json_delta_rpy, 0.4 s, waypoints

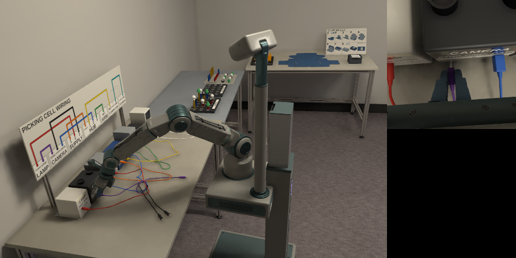R 643 370 49, 46 5 -89, 10 -99 0, 11. Base. Camera -282 1405 980, 34 -83 -44, -94 -34 -8

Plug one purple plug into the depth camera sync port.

{"arm": {"position": {"x": 16.4, "y": 1.7, "z": 0.0}, "grip": 0.00}, "base": {"forward": -0.1, "left": 0.0, "turn_left": 0.0}}
